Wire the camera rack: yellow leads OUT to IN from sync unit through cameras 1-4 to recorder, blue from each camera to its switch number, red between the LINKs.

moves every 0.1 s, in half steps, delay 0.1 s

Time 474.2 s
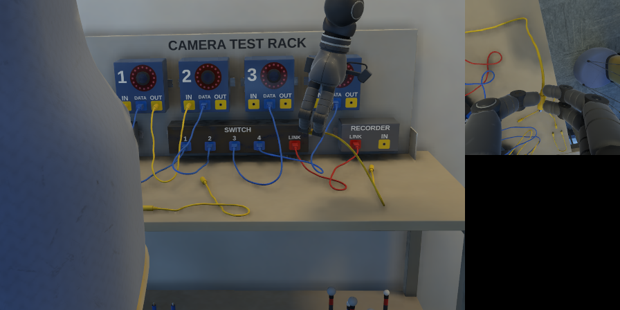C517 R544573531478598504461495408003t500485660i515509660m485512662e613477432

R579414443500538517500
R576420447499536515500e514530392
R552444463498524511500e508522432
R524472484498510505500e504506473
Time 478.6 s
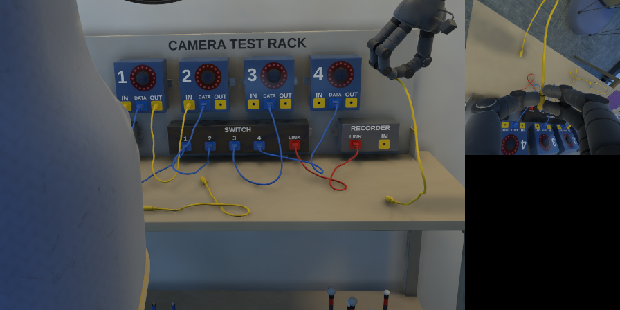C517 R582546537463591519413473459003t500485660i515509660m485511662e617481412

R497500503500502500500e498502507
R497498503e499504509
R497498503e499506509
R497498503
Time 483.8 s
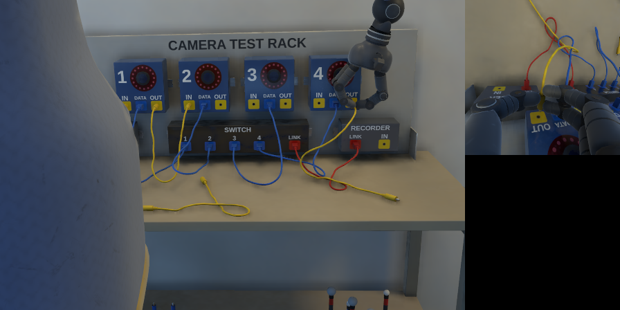C517 R578579606474596513404474499003t500485660i515509660m485511662e584478486

hold
hold
R498498494
hold
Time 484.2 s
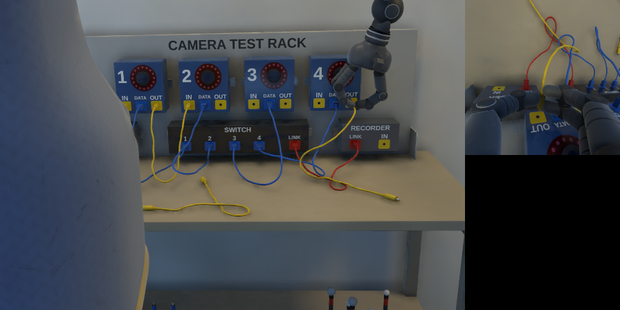C517 R578579607474596514404474499003t500485660i515509660m485511662e584478486

R498496494
hold
hold
R497496503
R499494509499502498500
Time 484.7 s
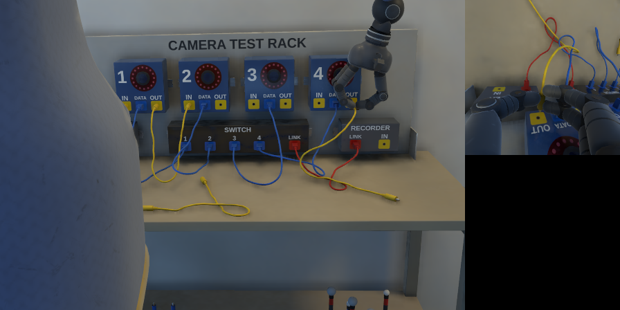C517 R578579606474596514404474499003t500485660i515509660m485511662e584478486

R499496513
R501496513499502498500
R501496508
R500494504e476498522
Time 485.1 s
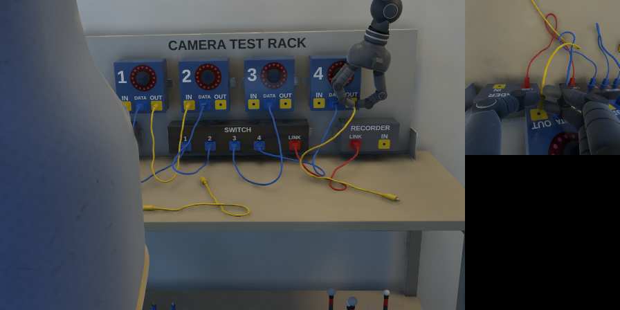C517 R579579609475596513403474500003t500485660i515509660m485511662e581478489

R497494503e480496521
R497494503
R497494503
R498496505
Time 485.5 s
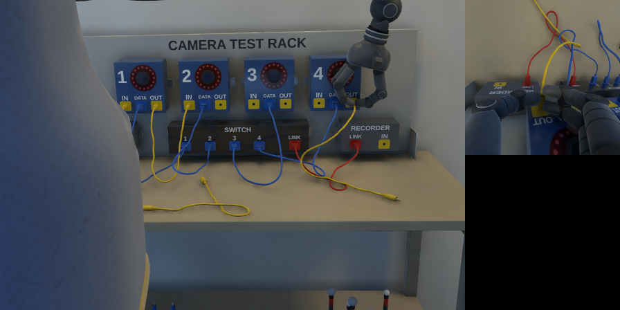C517 R579579611475596513403475501003t500485660i515509660m485511662e579477491

hold
hold
hold
hold
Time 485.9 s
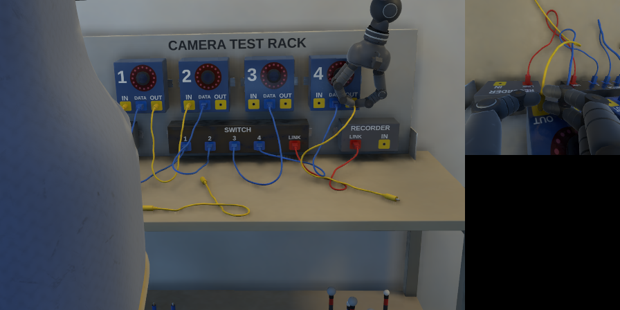C517 R579579611475596513403475501003t500485660i515509660m485511662e578477492

R497494503
R497494508
R495496510
R496496512
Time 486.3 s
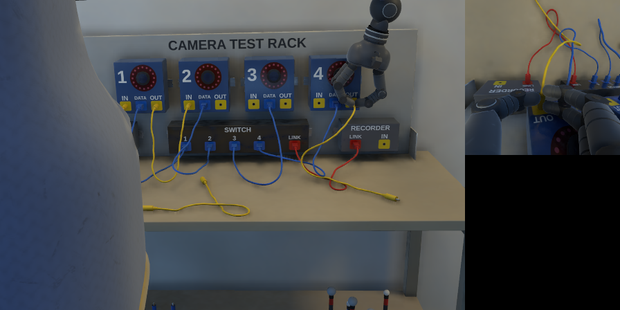C517 R579579612475596513403475501003t500485660i515509660m485511662e577477493

R498494511
R498494511
R498494511
hold
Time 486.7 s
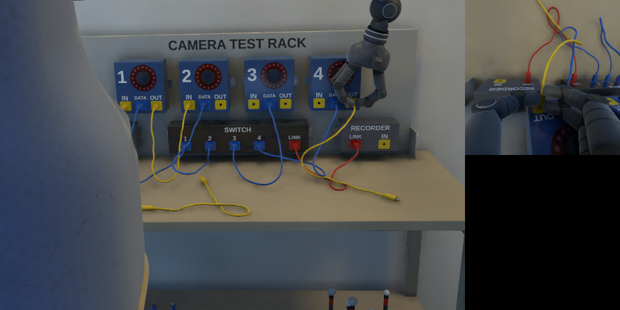C517 R579579613475596514403475500003t500485660i515509660m485511662e576477494

hold
R498496501
R496496491
hold
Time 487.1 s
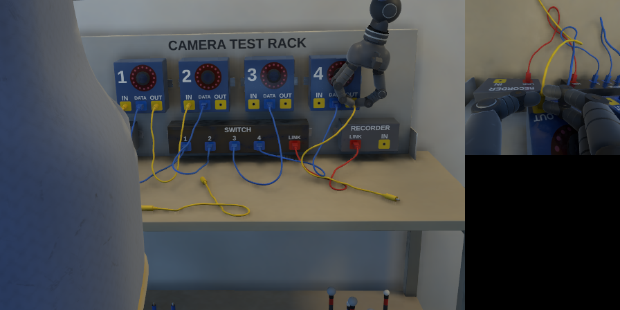C517 R579579613475596514403475499003t500485660i515509660m485511662e577477493

R495494491
R493494494498502501500
hold
Rt500521485i500485490m500481488
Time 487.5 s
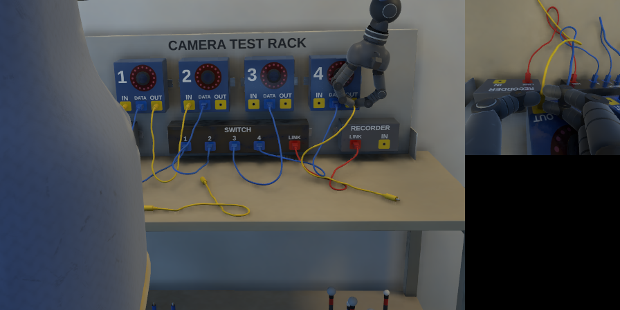C517 R579579612475596514403475500003t500485660i515509660m485511662e578477492

Rt500516489i500489493m500486491
Rt500504495i500501497m500499495
Rt500493499i500512499m500510497
Rt500489500i500514500m500512498
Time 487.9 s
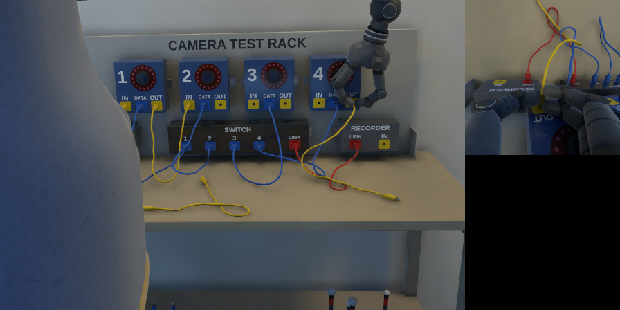C517 R579579612475596514403475500004t500485659i515511659m485512661e578477492

Rt500489500i500513501m500513500
Rt500495500i500506501m500507501
Rm500502500
Rm500499500
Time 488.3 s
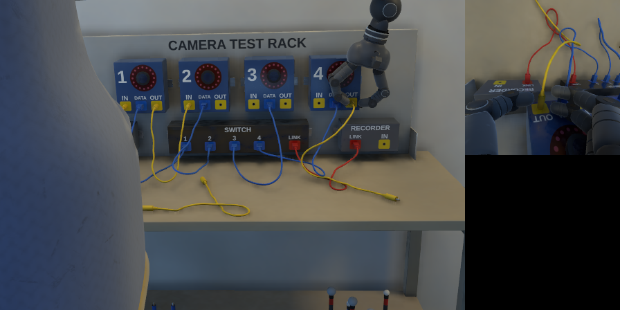C517 R579578612475596514403474501027t500475659i515524660m485525660e578477492

hold
Ri500499500
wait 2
R503474486t500501500
R505456470t500503499i500498499m500498500e513478484
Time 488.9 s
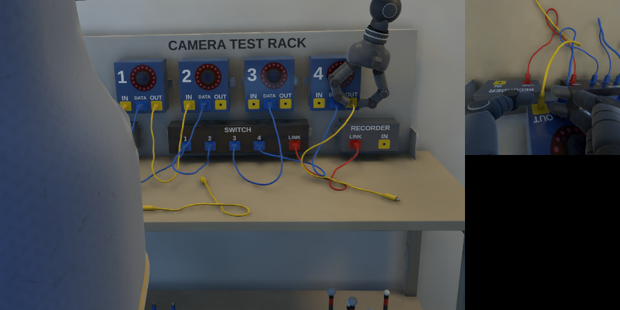C517 R579578612475596513403475501026t500475659i515523660m485523659e578477492

R505456440t500501499i500499499m500499500e546470448
R498470413t500504498i500497498m500497499e563482424
R502486396500512500500t500500501i500500501m500500501e574492402
R507494396499532498500e572484392
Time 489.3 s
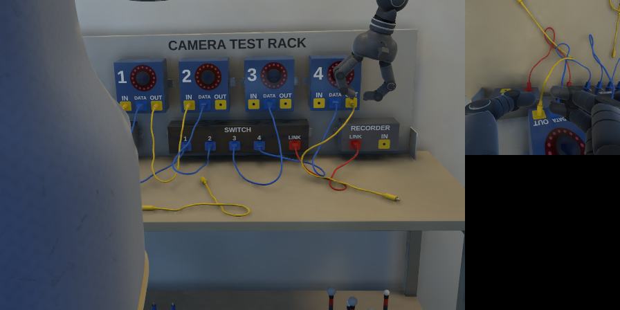C517 R580571598476596514403475502021t500478657i515521659m485522659e589471479

R510508399497552497500i500501501e567496390
R514516409497572497500t500499500e556516401
R520522419496582495500e543522417
R518522426495586493500
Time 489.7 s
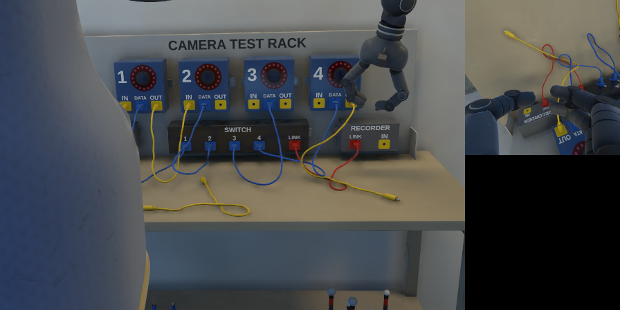C517 R584573578487597521412479543023t500477659i515522660m485522660e604471455

R514518430493586494500
R510514432494586496500
R508514432492588497500
R504516432491588499500e501502497
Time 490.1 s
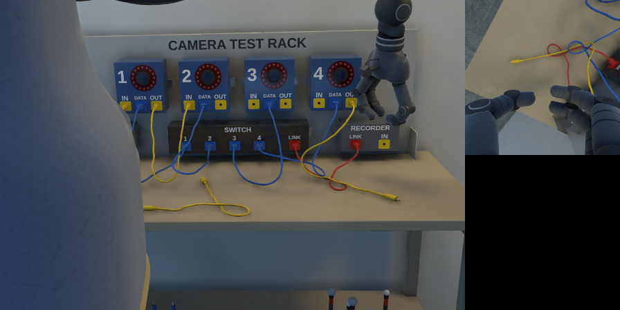C517 R588578564504598520455484588024t500476659i515522660m485522660e609475443

R503520437491588499500
R503528441491586499500
R501546448490586502500
R501560463491588504500e484508541
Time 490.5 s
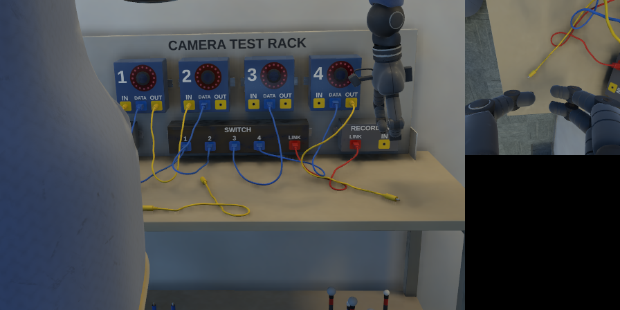C517 R589584550514599508517490598024t500476659i515522660m485522660e610476442

R500574478493584503500
R501584491493576503500
R500580496495556504500
R499564496499528503500
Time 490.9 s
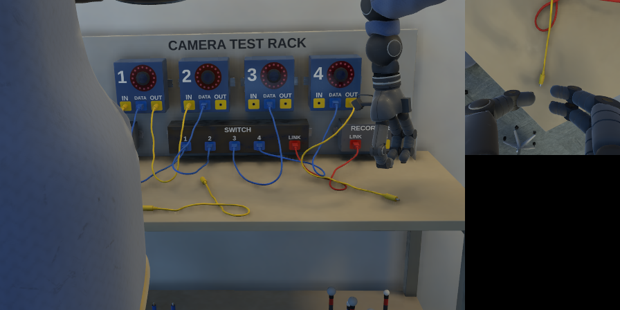C517 R589601546512599494569496573024t500476658i515522660m485522660e606479451

R497538497
R497514497
hold
hold
